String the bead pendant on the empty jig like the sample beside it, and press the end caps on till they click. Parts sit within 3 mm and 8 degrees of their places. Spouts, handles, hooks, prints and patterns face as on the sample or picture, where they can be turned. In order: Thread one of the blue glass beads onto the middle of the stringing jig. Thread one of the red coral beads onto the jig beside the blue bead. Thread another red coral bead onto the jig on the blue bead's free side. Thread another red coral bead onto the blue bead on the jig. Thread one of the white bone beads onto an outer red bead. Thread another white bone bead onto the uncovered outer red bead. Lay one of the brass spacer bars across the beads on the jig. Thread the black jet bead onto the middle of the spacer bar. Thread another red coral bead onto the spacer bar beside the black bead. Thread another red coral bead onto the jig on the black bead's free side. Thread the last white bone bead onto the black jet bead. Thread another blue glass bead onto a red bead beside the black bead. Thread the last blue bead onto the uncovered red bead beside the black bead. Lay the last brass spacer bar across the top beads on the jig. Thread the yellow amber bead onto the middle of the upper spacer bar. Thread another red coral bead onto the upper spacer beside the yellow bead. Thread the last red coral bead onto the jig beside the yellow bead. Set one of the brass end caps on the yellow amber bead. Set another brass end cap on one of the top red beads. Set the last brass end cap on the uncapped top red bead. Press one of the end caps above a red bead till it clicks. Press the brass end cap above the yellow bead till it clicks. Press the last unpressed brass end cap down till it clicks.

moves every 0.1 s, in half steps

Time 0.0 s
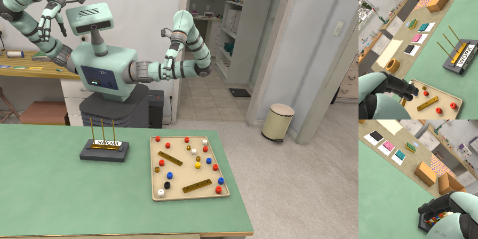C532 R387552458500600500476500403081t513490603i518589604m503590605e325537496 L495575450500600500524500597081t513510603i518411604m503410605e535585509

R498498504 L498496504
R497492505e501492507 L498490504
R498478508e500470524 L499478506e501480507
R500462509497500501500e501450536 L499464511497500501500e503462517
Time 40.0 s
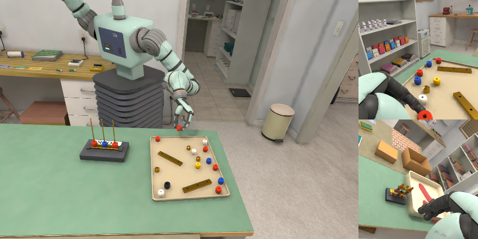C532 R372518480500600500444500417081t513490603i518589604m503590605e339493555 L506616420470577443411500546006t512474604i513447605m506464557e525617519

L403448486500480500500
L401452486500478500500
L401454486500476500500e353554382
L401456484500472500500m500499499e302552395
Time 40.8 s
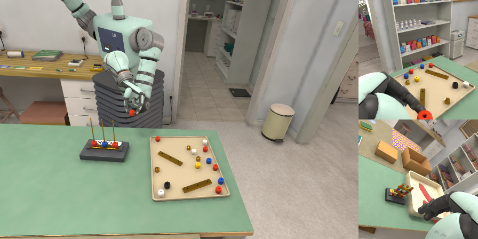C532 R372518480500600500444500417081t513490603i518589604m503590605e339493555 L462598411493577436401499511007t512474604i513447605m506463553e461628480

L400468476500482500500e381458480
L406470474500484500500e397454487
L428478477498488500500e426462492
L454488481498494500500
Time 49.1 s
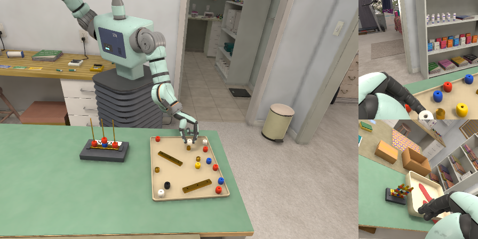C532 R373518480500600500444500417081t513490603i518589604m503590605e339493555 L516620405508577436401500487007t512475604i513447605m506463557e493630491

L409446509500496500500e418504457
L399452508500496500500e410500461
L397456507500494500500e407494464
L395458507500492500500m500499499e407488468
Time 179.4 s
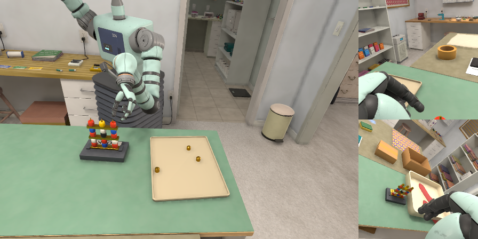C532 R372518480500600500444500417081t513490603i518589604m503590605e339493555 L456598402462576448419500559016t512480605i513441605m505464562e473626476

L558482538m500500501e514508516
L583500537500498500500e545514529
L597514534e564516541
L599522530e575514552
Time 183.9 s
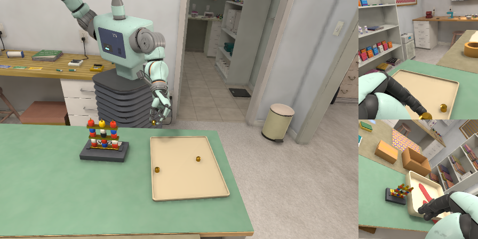C532 R372518480500600500444500417081t513490603i518589604m503590605e339493555 L482604408464577447418500557005t513472605i513449606m506462554e487631490

L402460494500502502500
L402462494500504500500e426486454
L402462492e430480459
L405466490e427478464
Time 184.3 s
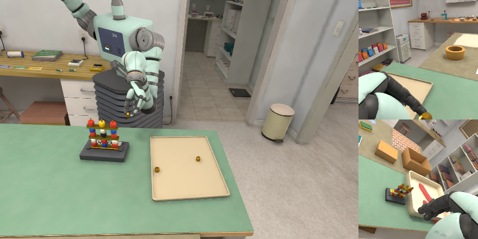C532 R372518480500600500444500417081t513490603i518589604m503590605e339493555 L461596406463577448418501558005t513472605i513449606m506462553e470628479

L409470489500502502500e435478471
L429480489
L453488491
L478494496
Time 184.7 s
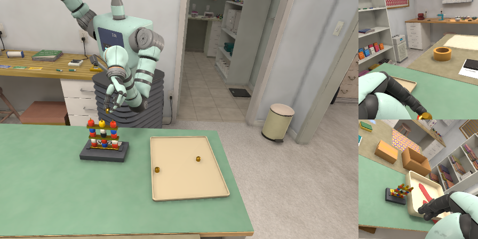C532 R372518480500600500444500417081t513490603i518589604m503590605e339493555 L447593403462577448419500558005t513472605i513449606m506462553e459624475

hold
L500496502
hold
hold
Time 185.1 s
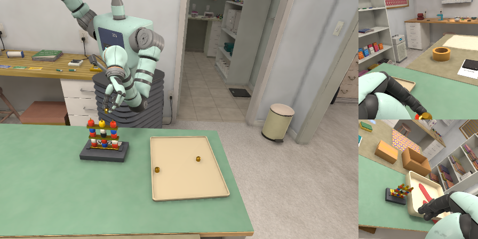C532 R372518480500600500444500417081t513490603i518589604m503590605e339493555 L446593403462576448419500559005t513472605i513449606m506462553e459624474

L496496498
L491496491
L488500485
L488502483
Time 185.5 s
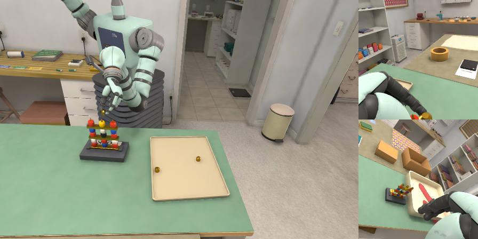C532 R372518480500600500444500417081t513490603i518589604m503590605e339493555 L444594400462577448419500559005t513472605i513449606m506462553e459623473

L489502487
L493504493
L496506500
L500508502
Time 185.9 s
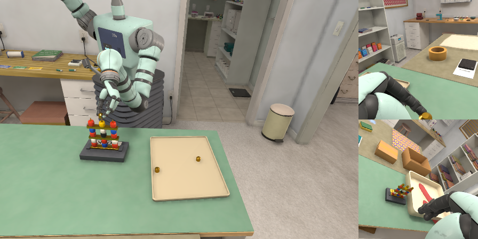C532 R372518480500600500444500417081t513490603i518589604m503590605e339493555 L443596398462577448419500559005t513472605i513449606m506462553e460623473

L500508502e518506502
L500508504
L500506504
hold
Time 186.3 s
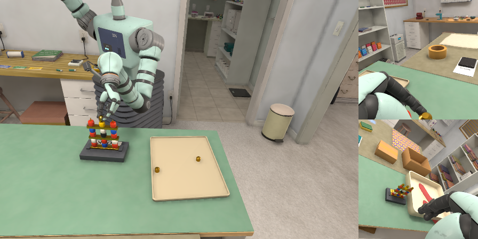C532 R372518480500600500444500417081t513490603i518589604m503590605e339493555 L443598398462576448419500559005t513472605i513449606m506462553e462624474

hold
hold
L500498502t501495499i501505499
L500502502t499500500i500501500
Lt500501500i500499500
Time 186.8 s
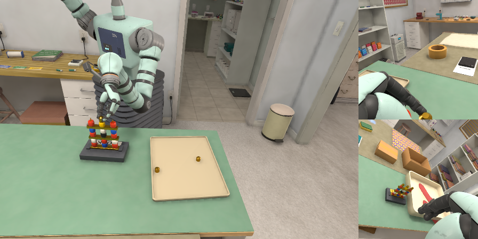C532 R372518480500600500444500417081t513490603i518589604m503590605e339493555 L443599398462577448419500559006t513473605i513448606m506462553e463624474

Lt500502500i500499500
Lt500502500i500498500
Lt500503500i500497500
Lt500505500i500495500m500501503
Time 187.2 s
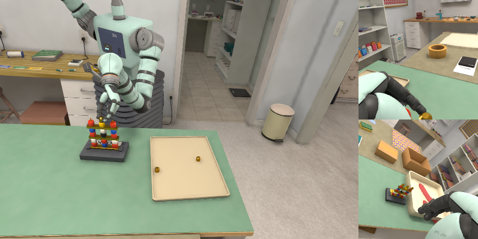C532 R372518480500600500444500417081t513490603i518589604m503590605e339493555 L443599398462576448419500559009t512476605i513446606m506462553e463624474

Li500496499m500500504
Lm500501506
Lm500500505
L502494504t501500500m500500504
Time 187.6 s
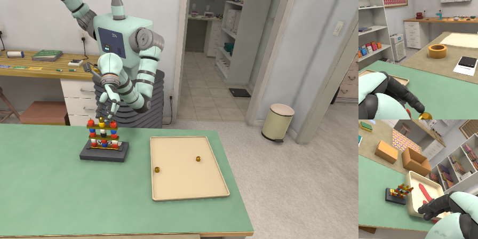C532 R372518480500600500444500417081t513490603i518589604m503590605e339493555 L443599398462576448419500559014t512479605i513442605m506463559e463624474

L505484509
L511474515t500501499i500499500
L516466522m499500501
L526464525t500501500
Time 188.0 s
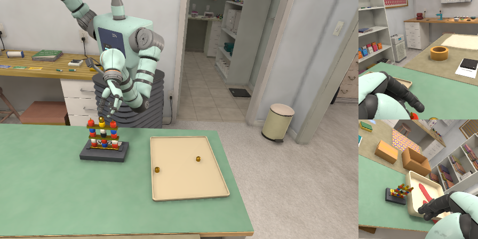C532 R372518480500600500444500417081t513490603i518589604m503590605e339493555 L445594400462576448419500559015t513480604i513441605m506463561e460624474

L552476521
L579494518e538508506
L593508516500498498500e561514512
L597516512
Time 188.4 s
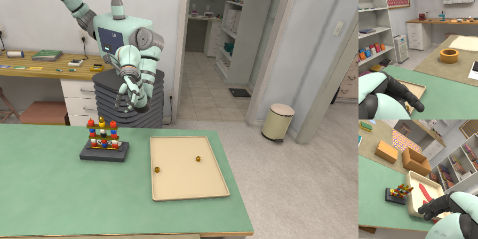C532 R372518480500600500444500417081t513490603i518589604m503590605e339493555 L461593404462577448419500559016t513480605i513441605m505463562e466625475

L598524508500498500500
L596526506
L594528506500498500500e584512539
L594530506
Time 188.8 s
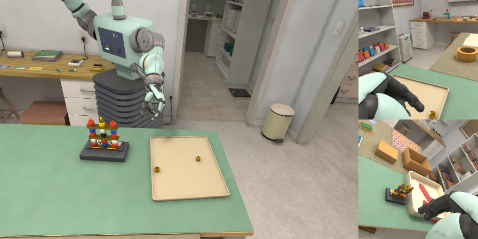C532 R372518480500600500444500417081t513490603i518589604m503590605e339493555 L482599405462576448418499558016t513480605i513441605m505463562e482628482

L594532506498498498500
L594534504498496498500
L592534501
L590536501500498500500
